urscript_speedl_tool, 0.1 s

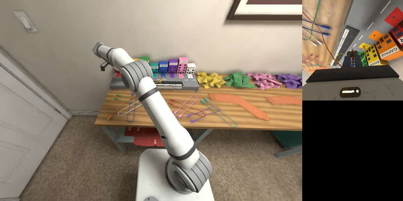R -183 439 655, 47 84 27, -48 -1 88, 11. Base. Camera 578, 0 76 65, 100 0 0

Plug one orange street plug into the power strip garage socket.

speedl(in_tool([0.025, 0.000, 0.037, 0.01, 0.06, -0.01]), a=5)
rq_move(254)
set_base([0.000, 0.000, 0.00])
